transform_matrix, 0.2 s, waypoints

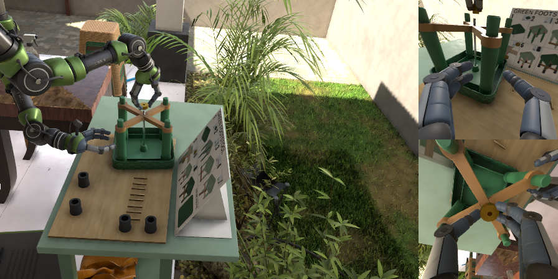R 567 100 226, -10 -5 -99, -93 -36 11, 22, tips 0 -19 144, 12 20 146, -12 19 146. L 438 9 127, 93 32 -17, 33 -95 0, 53, tips 0 36 145, 12 -35 146, -12 -35 146. Base. Camera 512 -1179 950, 20 81 -56, 98 -17 10
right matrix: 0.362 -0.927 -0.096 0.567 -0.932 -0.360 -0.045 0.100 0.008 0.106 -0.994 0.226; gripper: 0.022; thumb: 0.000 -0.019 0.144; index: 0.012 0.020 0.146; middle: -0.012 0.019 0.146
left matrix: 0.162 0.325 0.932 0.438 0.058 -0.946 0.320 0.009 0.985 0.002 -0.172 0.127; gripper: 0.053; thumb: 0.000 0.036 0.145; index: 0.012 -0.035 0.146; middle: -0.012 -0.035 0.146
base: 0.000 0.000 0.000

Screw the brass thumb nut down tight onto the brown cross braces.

right matrix: 0.364 -0.927 -0.093 0.567 -0.932 -0.362 -0.038 0.104 0.002 0.101 -0.995 0.225; gripper: 0.007; thumb: 0.000 0.008 0.131; index: 0.012 -0.005 0.135; middle: -0.012 -0.004 0.136
left matrix: 0.165 0.322 0.932 0.438 0.057 -0.947 0.317 0.009 0.985 0.000 -0.175 0.127; gripper: 0.054
